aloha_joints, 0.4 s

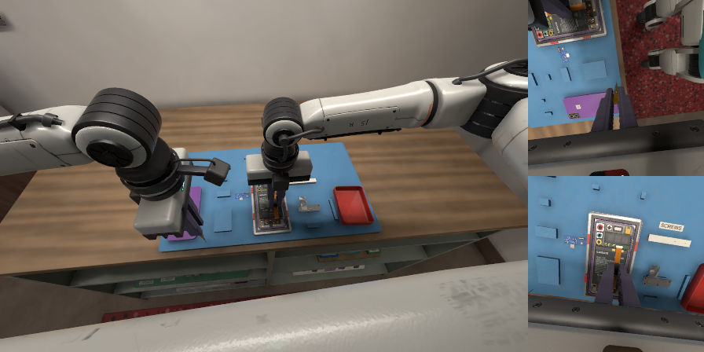R joints 86 27 -99 109 -97 81 -95, 390 -72 38, 0 0 -100, -4 -100 0, 9. L joints 82 36 -82 130 87 -96 0, 314 108 113, 0 -1 -100, -100 5 0, 10. Torso joints 408. Base. Head -8 54. Camera 141 -10 507, 58 -8 -81, -13 -99 0
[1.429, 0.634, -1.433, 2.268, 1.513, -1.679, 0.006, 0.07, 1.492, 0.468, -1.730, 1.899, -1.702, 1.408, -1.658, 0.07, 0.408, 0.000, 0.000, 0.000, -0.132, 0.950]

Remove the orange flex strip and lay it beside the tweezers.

[1.421, 0.634, -1.441, 2.266, 1.507, -1.676, 0.008, 0.00, 1.502, 0.469, -1.722, 1.902, -1.690, 1.418, -1.659, 0.00, 0.408, 0.000, 0.000, 0.000, -0.134, 0.949]
